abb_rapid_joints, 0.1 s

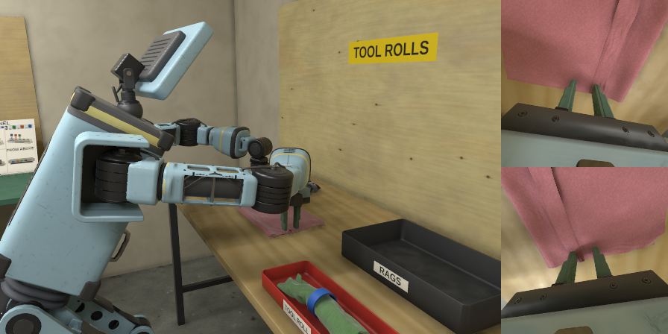R joints 112 20 -85 79 82 -90 -32, 577 -93 20, -2 1 -100, 100 0 -2, 30. L joints 120 27 -97 81 91 -84 -37, 580 150 19, -4 0 -100, -100 1 4, 30. Torso joints 349. Base. Camera 11 -1136 501, 37 90 -24, 92 -39 -2
T_ROB_R: MoveAbsJ [112.1,20.3,-85.0,78.6,82.5,-90.4,-31.9], vmax, fine, tool0;
T_ROB_R: g_MoveTo 30.1;
T_ROB_L: MoveAbsJ [119.5,27.2,-96.7,80.9,91.3,-83.6,-37.2], vmax, fine, tool0;
T_ROB_L: g_MoveTo 30.0;
Set_torso [348.6];
Set_base [0.0,0.0,0.0];

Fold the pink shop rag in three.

T_ROB_R: MoveAbsJ [112.3,19.4,-85.0,76.6,81.6,-89.9,-33.1], vmax, fine, tool0;
T_ROB_R: g_MoveTo 33.1;
T_ROB_L: MoveAbsJ [119.4,26.4,-96.6,79.0,90.4,-83.3,-38.1], vmax, fine, tool0;
T_ROB_L: g_MoveTo 33.0;
Set_base [-0.1,0.2,0.0];
